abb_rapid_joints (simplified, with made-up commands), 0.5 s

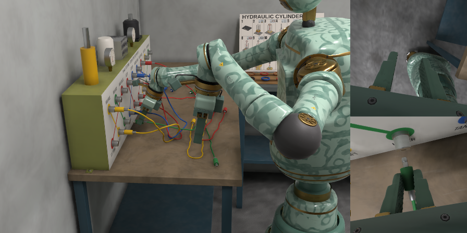R joints 63 31 -59 74 69 -83 61, 650 -238 902, 46 1 -89, 0 -100 -1, 16. L joints 77 76 -48 131 141 -131 101, 372 333 1113, 18 0 -98, 1 -100 0, 33. Torso joints 348. Base. Camera 297 1329 1586, 12 -91 -39, -99 -12 -3
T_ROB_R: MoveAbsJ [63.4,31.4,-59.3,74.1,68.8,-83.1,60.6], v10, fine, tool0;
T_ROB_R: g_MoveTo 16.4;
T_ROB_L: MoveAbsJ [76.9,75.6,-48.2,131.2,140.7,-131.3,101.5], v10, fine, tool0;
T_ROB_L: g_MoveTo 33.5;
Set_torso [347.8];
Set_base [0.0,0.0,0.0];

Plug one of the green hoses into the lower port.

T_ROB_R: MoveAbsJ [64.9,28.2,-58.9,66.7,67.6,-79.4,55.8], v60, fine, tool0;
T_ROB_R: g_MoveTo 0.3;
T_ROB_L: MoveAbsJ [76.9,75.5,-48.2,131.0,140.6,-131.4,101.4], v10, fine, tool0;
Set_base [-0.1,0.0,0.0];
